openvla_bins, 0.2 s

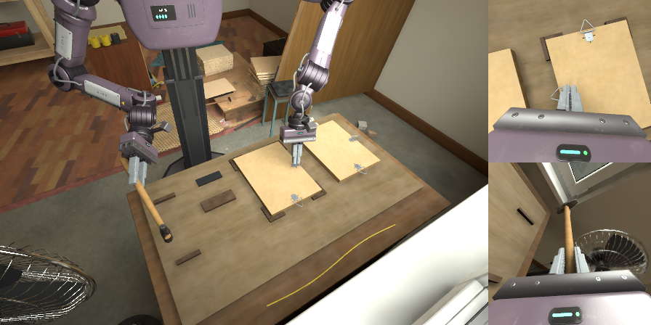R -279 50 646, 11 88 -45, -26 -41 -87, 18. L 181 -9 867, 3 90 43, -99 9 -12, 2. Base. Camera 716, 2 -65 -76

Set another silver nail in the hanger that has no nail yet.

128 128 128 128 128 128 28 128 129 129 128 128 128 0 128 128 128
